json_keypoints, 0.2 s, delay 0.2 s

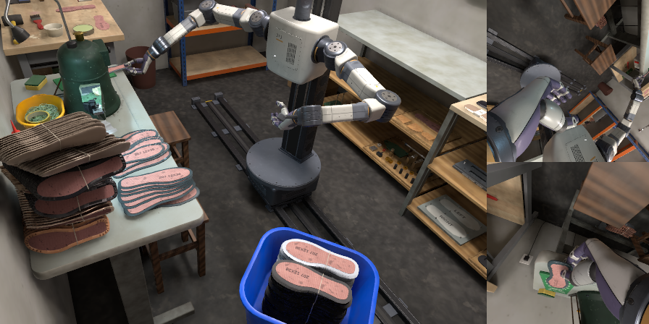R 565 -703 761, 85 -52 -4, 3 14 -99, 0, tips 15 38 125, 21 52 126, 4 54 125, -13 47 122, -28 49 110. L 436 230 911, -39 -92 4, -11 9 99, 40, tips 15 -20 124, 21 -74 126, 5 -74 126, -13 -75 122, -28 -76 109. Base. Camera 1434 1004 1706, -56 -52 -65, -72 69 6
{"right": {"points": [462.9, -640.1, 765.9, 564.7, -704.2, 770.6, 565.4, -701.5, 750.4], "thumb": [15.1, 37.5, 124.8], "index": [21.4, 51.6, 125.9], "middle": [4.3, 54.2, 125.0], "ring": [-12.7, 47.2, 121.6], "little": [-27.8, 48.8, 109.6]}, "left": {"points": [482.9, 340.0, 906.4, 432.4, 232.4, 940.9, 439.2, 226.9, 881.9], "thumb": [14.9, -19.6, 124.3], "index": [21.2, -74.5, 125.7], "middle": [4.5, -73.9, 125.6], "ring": [-13.0, -74.6, 121.6], "little": [-28.0, -76.2, 109.4]}, "base": [0.0, 0.0, 0.000]}

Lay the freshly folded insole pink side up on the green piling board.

{"right": {"points": [462.8, -640.1, 766.1, 564.3, -705.6, 780.7, 565.6, -700.1, 740.8], "thumb": [14.9, 27.8, 124.5], "index": [21.6, 66.0, 126.2], "middle": [4.3, 64.5, 125.1], "ring": [-12.6, 61.5, 121.6], "little": [-28.2, 62.9, 110.0]}, "left": {"points": [482.8, 340.0, 906.4, 432.4, 232.5, 940.6, 439.1, 227.0, 882.1], "thumb": [14.8, -19.7, 124.3], "index": [21.2, -74.4, 125.7], "middle": [4.6, -74.1, 125.6], "ring": [-12.9, -74.7, 121.6], "little": [-28.0, -76.5, 109.4]}, "base": [0.0, -0.1, 0.000]}
